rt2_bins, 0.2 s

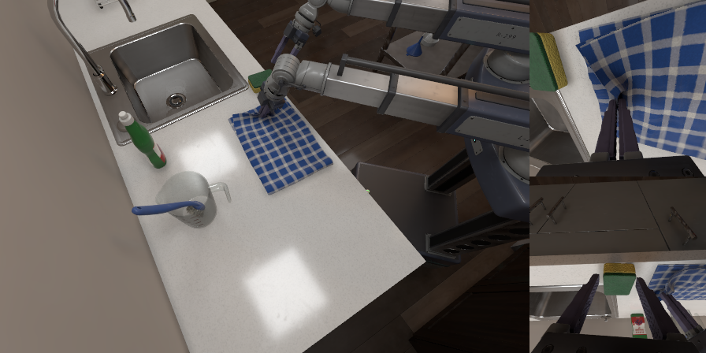R 761 -116 968, 42 41 -81, -63 78 8, 60. L 769 85 939, 33 -15 -93, -60 73 -33, 3. Camera 604 637 1623, 13 -42 -90, -97 -25 -2

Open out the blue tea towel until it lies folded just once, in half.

0 128 128 128 128 128 128 65 122 135 137 105 118 126 245
